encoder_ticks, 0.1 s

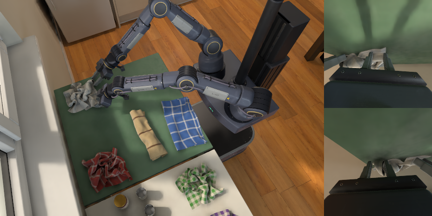R joints 15 42 -3 85 -33 -1 10, 688 -358 821, 77 -3 -64, 4 100 0, 37. L joints -40 87 -34 29 18 36 0, 718 -219 819, 59 -32 -74, 48 87 0, 30. Torso joints 404. Base. Camera 651 490 1867, -19 -44 -88, -90 44 -3
2214,2528,2010,3017,1678,2034,2158,37,1588,3036,1656,2374,2257,2462,2045,30,404,0,0,2048

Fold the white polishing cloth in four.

2219,2531,2017,3010,1677,2040,2156,24,1588,3036,1657,2375,2257,2462,2045,30,404,0,0,2048
